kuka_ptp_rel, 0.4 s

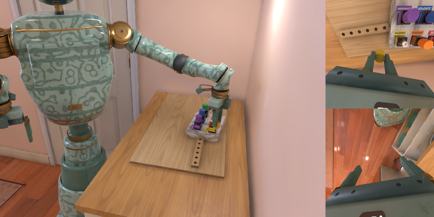R joints 84 57 -94 129 -133 102 -139, 345 -224 1028, 0 0 -100, 0 100 0, 110. L joints 33 59 -16 78 103 -124 75, 432 545 999, 0 1 -100, -56 83 1, 26. Torso joints 424. Base. Camera 1207 11 1526, -83 32 -45, 35 94 0

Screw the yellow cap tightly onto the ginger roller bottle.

R: PTP_REL {A1 -0.04, A2 -0.07, A3 -0.02, A4 -0.14, A5 0.01, A6 -0.04, A7 -0.05}
L: PTP_REL {A1 -19.08, A2 13.79, A3 7.41, A4 7.63, A5 5.93, A6 13.20, A7 33.89}
L: GRIP(22.2)
